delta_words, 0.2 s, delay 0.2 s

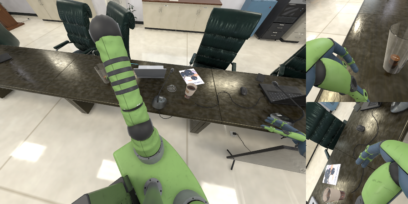R 556 470 194, -55 31 78, 82 40 42, 118, tips 15 -28 141, 23 110 144, 6 110 144. L -347 659 707, -13 87 48, 97 0 26, 41, tips 17 -3 145, 15 -84 144, 6 -33 83. Camera 1595, 0 83 56, 100 0 0

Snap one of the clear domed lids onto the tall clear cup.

R right 0 tipaway 0 L right 79 down 52 near 51 cw 4 open 40t499530495i500473500m500500499
